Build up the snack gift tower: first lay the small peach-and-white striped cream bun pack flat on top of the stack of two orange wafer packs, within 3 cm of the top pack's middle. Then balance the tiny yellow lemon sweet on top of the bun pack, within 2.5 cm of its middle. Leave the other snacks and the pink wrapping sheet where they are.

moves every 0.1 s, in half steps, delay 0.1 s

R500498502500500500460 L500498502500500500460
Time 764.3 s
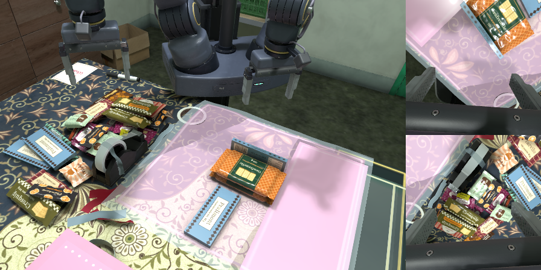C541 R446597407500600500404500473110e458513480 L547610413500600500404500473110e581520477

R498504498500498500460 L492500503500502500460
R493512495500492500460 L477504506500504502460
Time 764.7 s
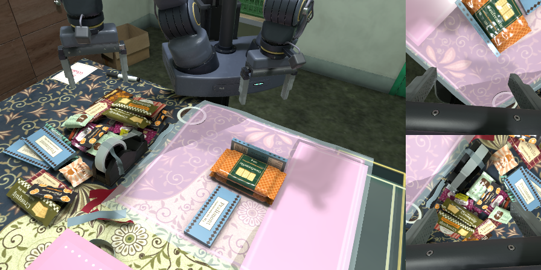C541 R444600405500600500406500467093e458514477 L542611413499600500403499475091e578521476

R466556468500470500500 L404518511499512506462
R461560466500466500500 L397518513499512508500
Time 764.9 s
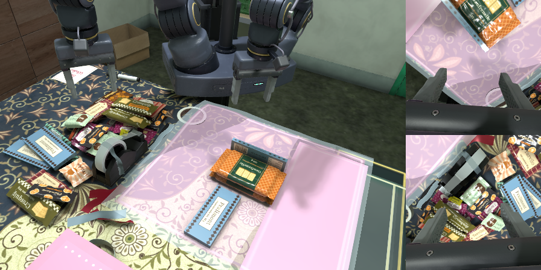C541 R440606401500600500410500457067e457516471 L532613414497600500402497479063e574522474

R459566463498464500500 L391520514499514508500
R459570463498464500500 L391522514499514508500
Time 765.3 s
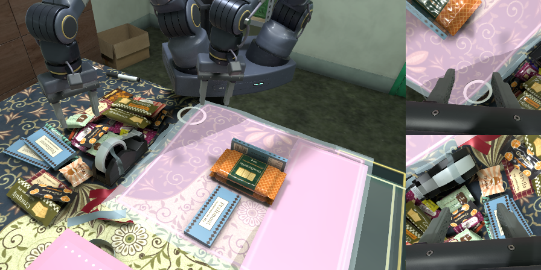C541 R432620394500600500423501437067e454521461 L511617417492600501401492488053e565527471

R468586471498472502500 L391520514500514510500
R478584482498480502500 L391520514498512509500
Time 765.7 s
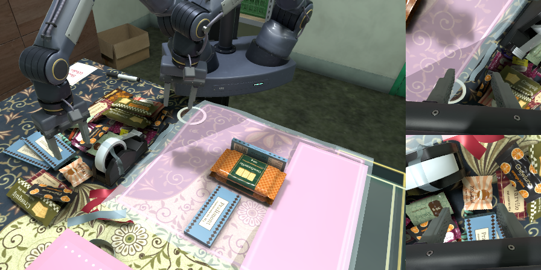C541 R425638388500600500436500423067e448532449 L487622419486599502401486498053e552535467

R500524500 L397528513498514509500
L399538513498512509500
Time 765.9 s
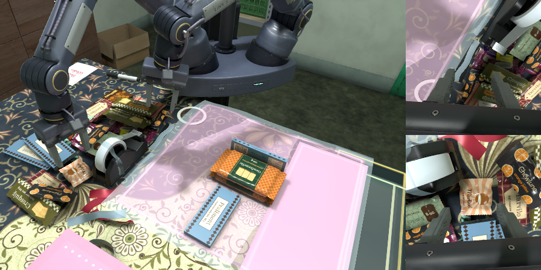C541 R425643387500600500437501422067e447536445 L472626421482598502402482505053e541544466

L410550510497510507500
L428560509499508506500
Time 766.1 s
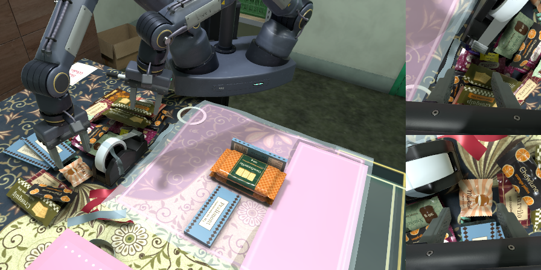C541 R425643388500600500437500423067e447535445 L462631422480598502402480508053e534552466

L450556507499504504500
L474544505
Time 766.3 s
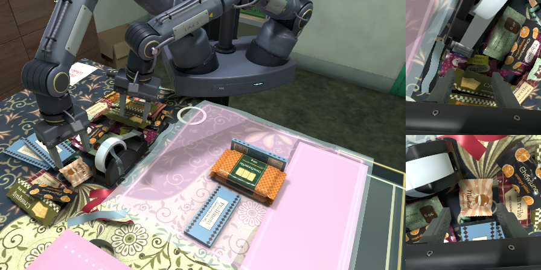C541 R425643387500600500437500423067e447535445 L456638422479598503403479510053e530560465

L490524502498500502500
L498510500
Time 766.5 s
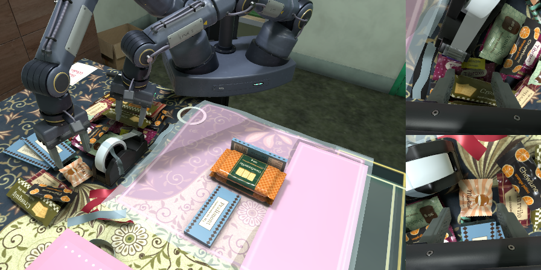C541 R425643388500600500437500423067e447535445 L454641423478598502403478510053e529562465

hold
hold
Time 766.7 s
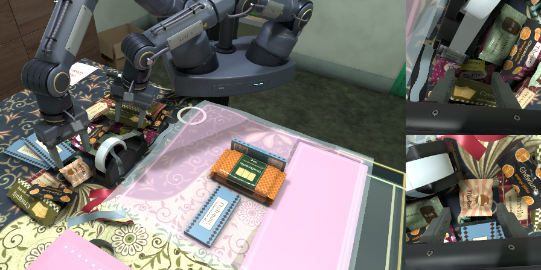C541 R425643388500600500437500423067e447535445 L454641422478597502403478510053e529562465

hold
hold
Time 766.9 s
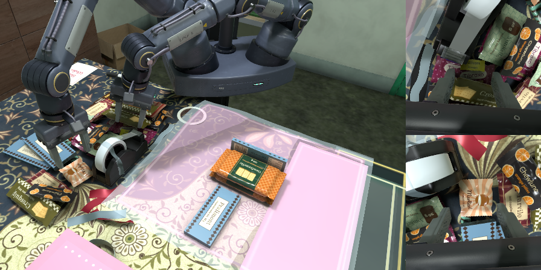C541 R425643388500600500437500423067e447535445 L454641422478597502403478510053e529562465

R501498504 L503496504
R503496504 L505496503
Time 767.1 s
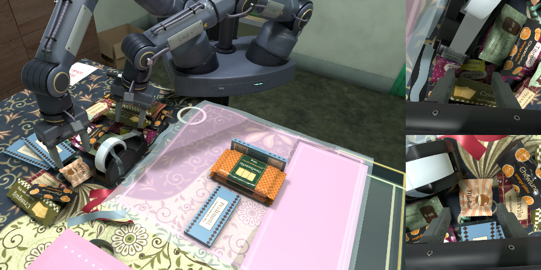C541 R425643388500600500437500423067e447535445 L454641422478597502403478510053e529562465

R503496504
L503498504
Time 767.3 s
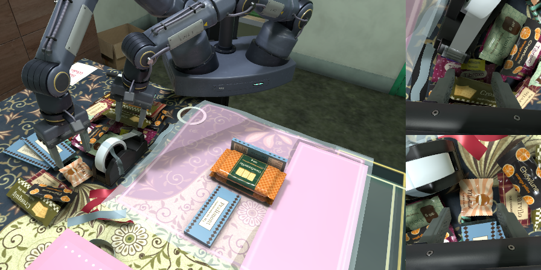C541 R425643388500600500437500423067e447535445 L455641423478597502403478510053e529562465

hold
hold
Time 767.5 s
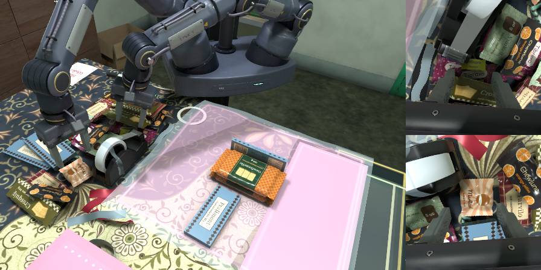C541 R425643388500600500437500423067e447535445 L455641423478597502403478510053e529561465

L498506502
L496516503
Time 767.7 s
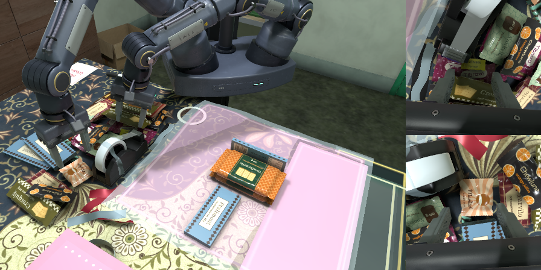C541 R425643388500600500437500423067e447535445 L454641423478597502403478510053e529561465

R500498502 L494526503500500498500
L492532501
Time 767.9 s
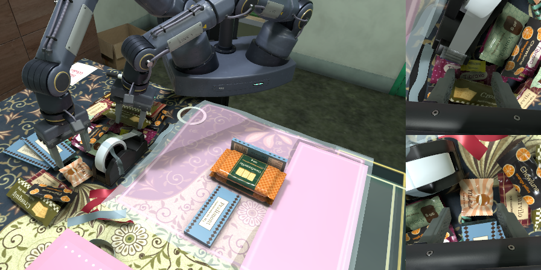C541 R425643388500600500437500423067e447535445 L454645423478598502403478510053e528564465

L494530503
L496522503
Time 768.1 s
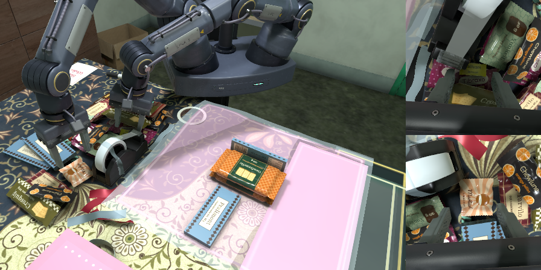C541 R425643388500600500437500423067e447535446 L453648423479598502403479510053e526567465

L498516502
L498514502
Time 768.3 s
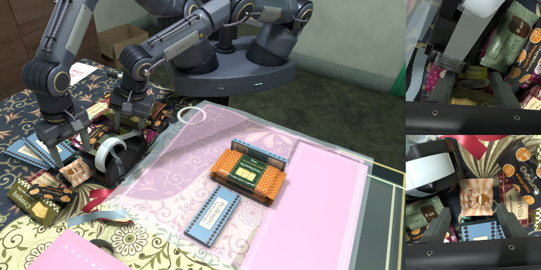C541 R425643388500600500437500423067e447535445 L452650423479598502403479510053e526568465

L498510502
hold
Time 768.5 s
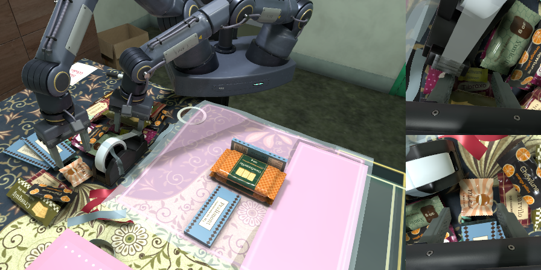C541 R425643388500600500437500423067e447535445 L452652423479598502403479510053e525570465

hold
L503498504500502500497
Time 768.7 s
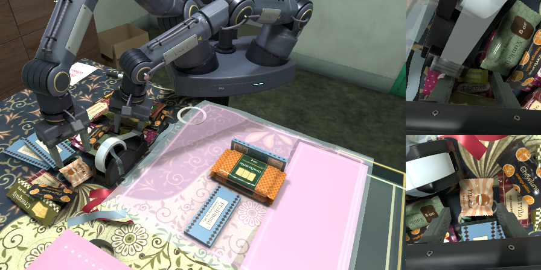C541 R425643388500600500437500423067e447535445 L452652423479598502403479510053e525570465

hold
hold
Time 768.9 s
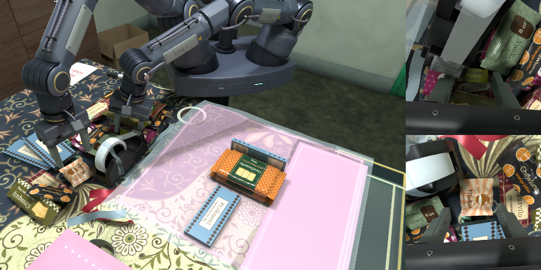C541 R425643388500600500437500423067e447535445 L452652423479598503403479511053e525570465

L500498502
L500498502500498500497
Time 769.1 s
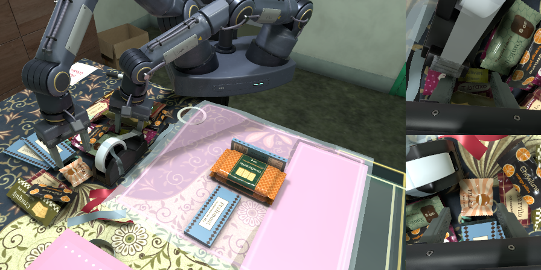C541 R425643388500600500437500423067e447535445 L452652423479598503403479511050e525570465

hold
L502498502498500500497
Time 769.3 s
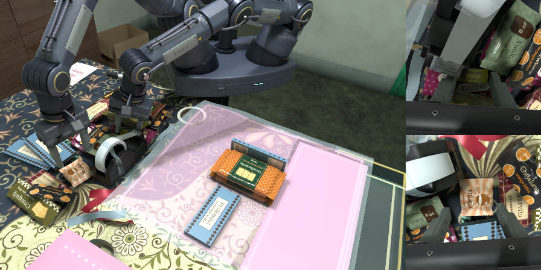C541 R425643388500600500437500423067e447535445 L452652423479598503403479510047e525570465

hold
L502498502500500500497
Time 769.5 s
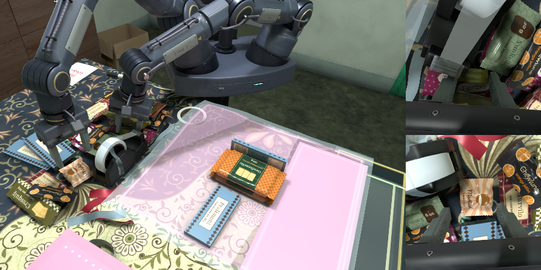C541 R425643388500600500437500423067e447535445 L452652423479598502403479511046e525570465

hold
hold
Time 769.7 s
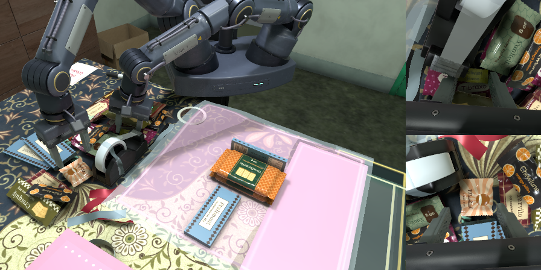C541 R425643388500600500437500423067e447535445 L452652423479598502403479511045e525570465

L503490504
L505476507
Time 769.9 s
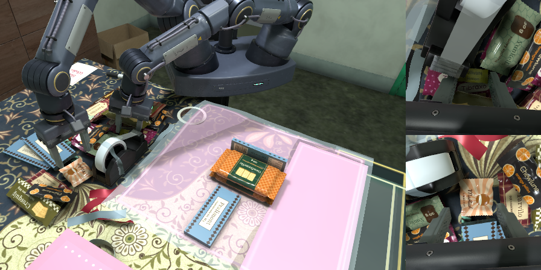C541 R425643388500600500437500423067e447535445 L452651423479598503403479511045e525570465

L509454506
L513438506
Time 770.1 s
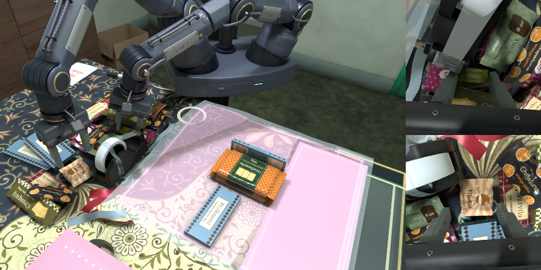C541 R425643388500600500437500423067e447535445 L453647423479598502403479511045e527566465

L514436501
L513454502
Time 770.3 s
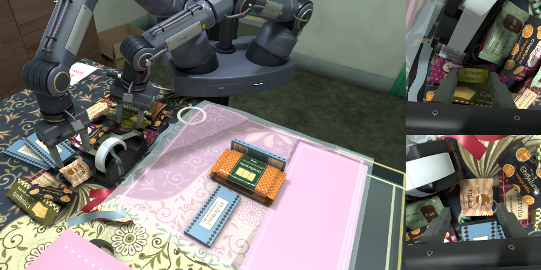C541 R425643388500600500437500423067e447535445 L454641423479598502403479511045e528563466

L509472502
hold
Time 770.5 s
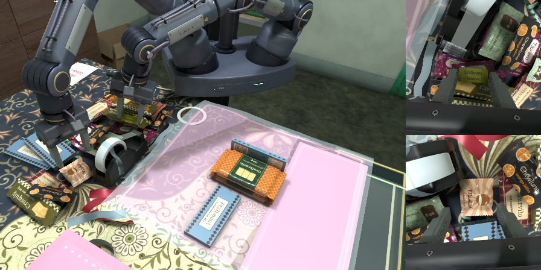C541 R425643388500600500437500423067e447535445 L455637423479598502403479511045e529560466

hold
R500500502 L502496502
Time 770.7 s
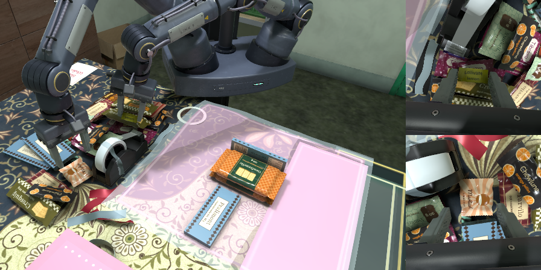C541 R425643388500600500437500423067e447535445 L455637423479598502403479511045e529559466

R500508502 L507484503
R502518502 L516472501498502502500
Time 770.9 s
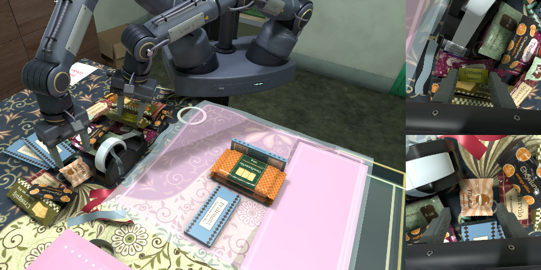C541 R425644388500600500437500423067e447536445 L456635423479598502403479511045e530558466

R502534502 L538464499496508503500
R500544502 L564460496492512503500
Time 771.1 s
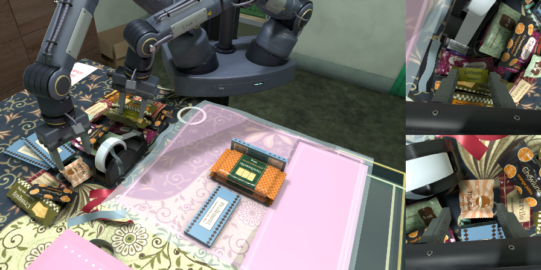C541 R425646388500600500437500423067e447536445 L457633423478598502403478512045e531556466

R500540502 L586468492491516506500
R502530502 L600480490489520506500
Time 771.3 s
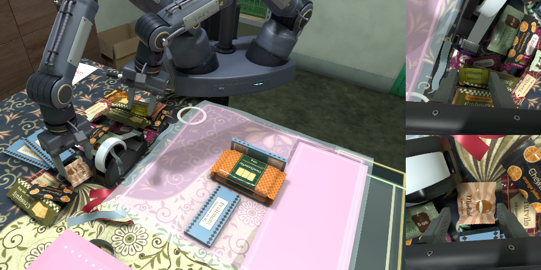C541 R425652388500600501437501423067e445540442 L468628422476597500405476520045e542544466

R502524500 L603492487487522504500
R500520502498500500497 L603496487487522504500
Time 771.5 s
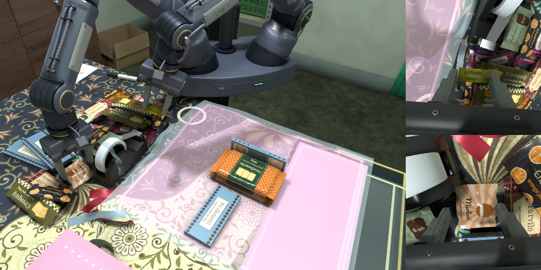C541 R425655388500600500437501423067e445542440 L479627420473596497407475529045e551538465

L603498487487522504500
L603496487487522504500
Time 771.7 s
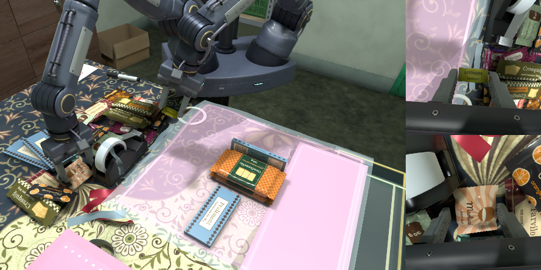C541 R425657388500600500437500423067e445542440 L487627419472596495410475535045e556535465

L605498487487522504500
R500498502500500500497 L603498485487520504500
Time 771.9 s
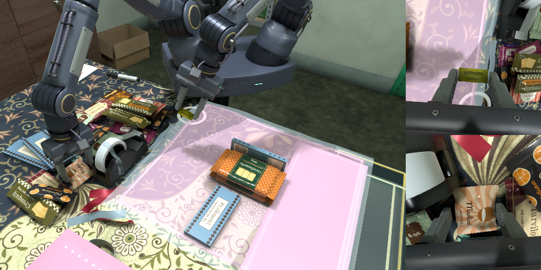C541 R425657388500600500437500423065e445542440 L501627417469595492415476546045e571530465

L603498485487520504500
R500500502500500500497 L605498487485520505500
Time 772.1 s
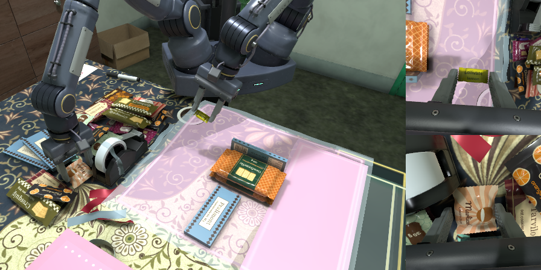C541 R425657388500600500437500423062e445542440 L510627416467594490418477552045e576529465

L601498487484522503500
R503498504500500500497 L605498487484522503500
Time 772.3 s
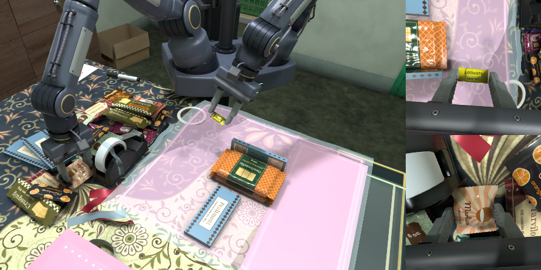C541 R425657388500600500437500423059e444543440 L524627414464592486424479561045e591528467

L603498485484520503500
R502498502500500500497 L603498487484520503500
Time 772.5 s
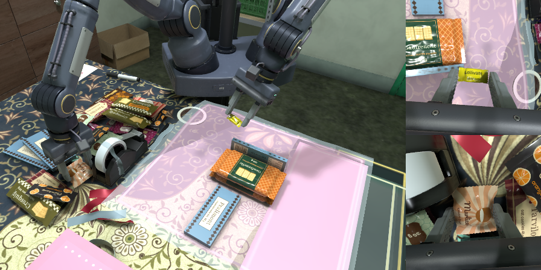C541 R425657388500600500437500423056e445542440 L535627412462591484429482568045e601528468

R500498502 L603496487484520501500
R500496502500500500497 L603498485484520501500
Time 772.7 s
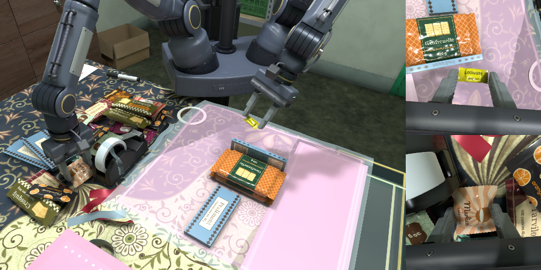C541 R425657388500600500437500423053e445542440 L543627411460590482433485573045e606529470

R498484500 L601498485484520503500
R497470496500500500497 L601498487484520503500
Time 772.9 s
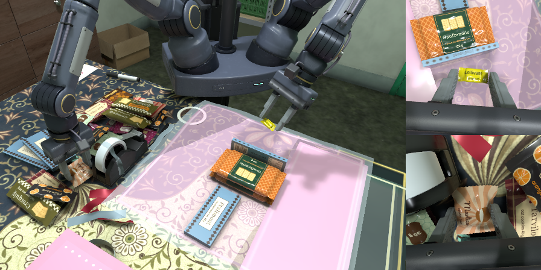C541 R425656388500600500437500423050e444542440 L554627409458588480439489579045e615530473

R500450498 L596496489484518501500
R500438500500498500497 L583498489486516501500
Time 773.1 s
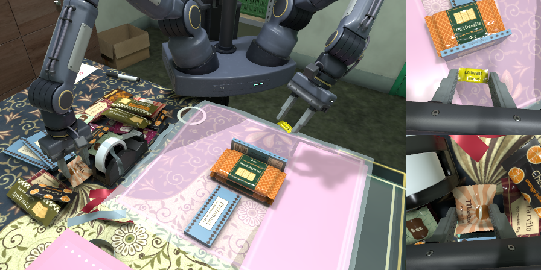C541 R425653387500600500437500423047e445541441 L565627407456587477445494584045e624533476

R500444502 L562498493490510500500e548524520
R500460502 L542500496492506499500e533520514
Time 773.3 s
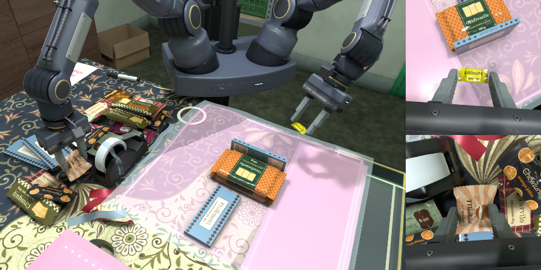C541 R425645387500600500437500422044e446537444 L575626406454585475450498587045e633537480

R500478502 L520500498496504501500e515510505
hold
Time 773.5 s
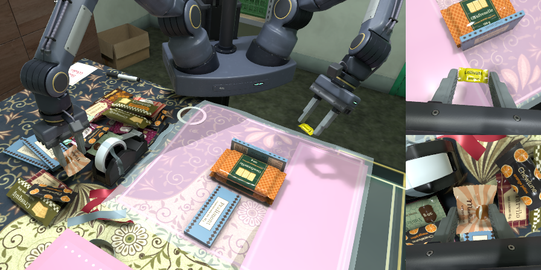C541 R425643387500600500437500422044e446536445 L577627405454585474452500588045e634537481

L500498500
L500498502
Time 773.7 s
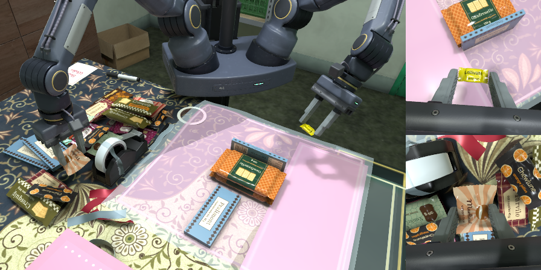C541 R425642387500600500437500422044e446535445 L577626405453585475452500588045e635538481

hold
R500496502
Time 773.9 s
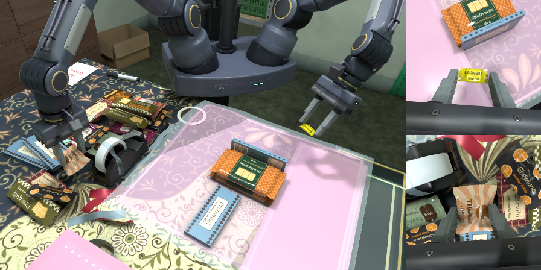C541 R425642387500600500437500422044e446535445 L577626405454585475452500588045e635538481

R500484502
R502466502
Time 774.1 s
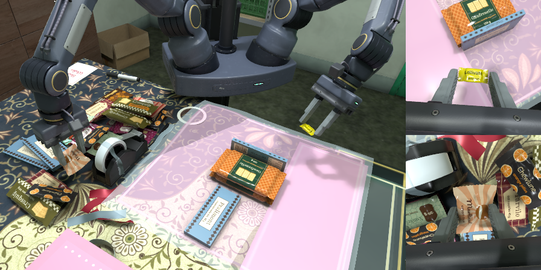C541 R425642387500600500437500422044e446535445 L577626405454585475452500588045e635538481

R508440501
R519424503500498502500
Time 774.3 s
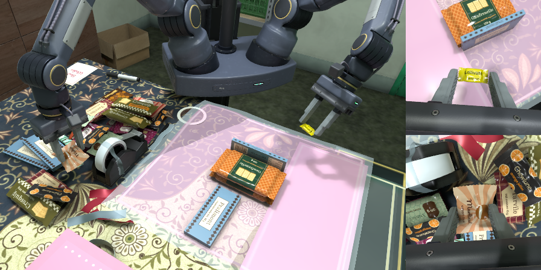C541 R425636387500600500437500422044e448532448 L577626405454585475452500588045e635538481

R545422502500492502500
R572438503500488500500
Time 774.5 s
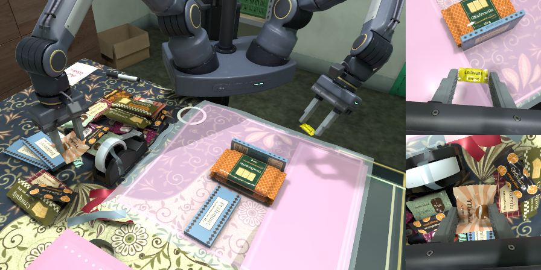C541 R430627387499600500439500421044e450528452 L577626405454585475452500588045e635538481

R592464501500484500500
R604486501500482500500
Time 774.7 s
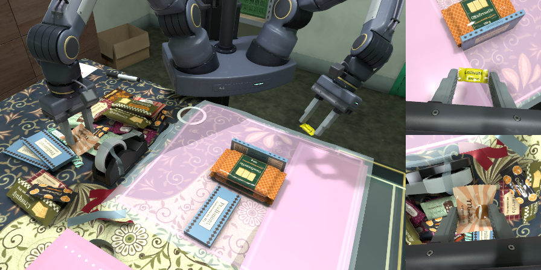C541 R439623387499600500444499417044e453525454 L577626405454585475452500588045e635538481

R610502502500482500500
R608508502500482498500
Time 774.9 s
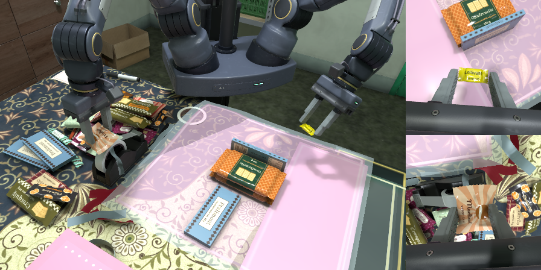C541 R448623387499600500448499414044e455524454 L577626405454585475452500588045e635538481

R606508501500482498500
R608510502500480500500
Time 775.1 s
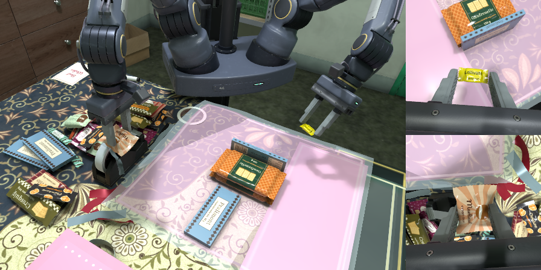C541 R463624387500600499456500410044e459523453 L577626405454585475452500588045e635538481

R608510502500480500500
R610508502500482500500
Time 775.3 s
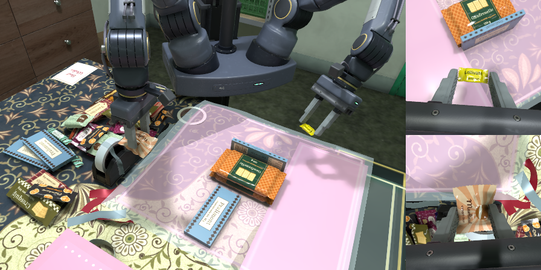C541 R472625387500600500461499408044e460523452 L577626405454585475452500588045e635538481

R606508503500482500500
R606510501500482500500
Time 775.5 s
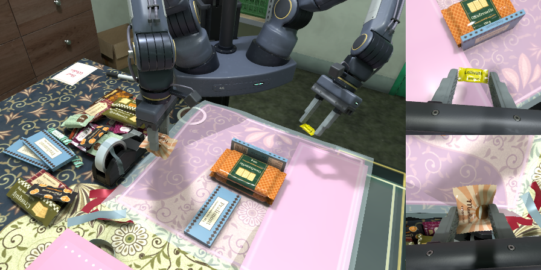C541 R487626387499600500469499405044e466523449 L577626405454585475452500588045e635538481

R606510501500482500500
R608508502500482498500
